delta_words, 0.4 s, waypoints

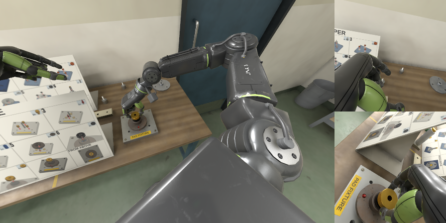R -151 420 318, 1 100 -1, -96 0 -27, 20, tips 14 22 124, 15 71 125, 7 44 66, -10 40 58, -21 40 53. L -325 183 304, 57 68 46, 63 0 -78, 40, tips 15 -9 124, 15 -85 125, 6 -43 74, -10 -40 66, -22 -39 59. Base. Head -39 51. Camera 1419, 0 78 63, 100 0 0

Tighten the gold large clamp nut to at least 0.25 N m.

R right 1 near 1 cw 31 close 15t502513497i502485496m500500498r499501499l500501499 L right 0t500499500m500499499r500500500l501500499 B500500500 E501500
